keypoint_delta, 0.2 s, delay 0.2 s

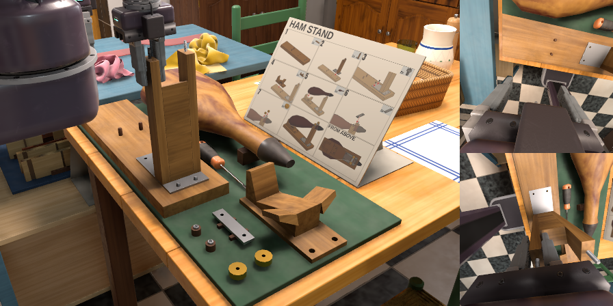R -146 283 782, 1 100 1, 83 -2 56, 25. L -339 293 1006, 0 100 0, 56 0 -83, 94. Base. Camera 1310, 0 50 87, 100 1 0

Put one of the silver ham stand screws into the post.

R501467499484501489516501510 L499500501 B500500500
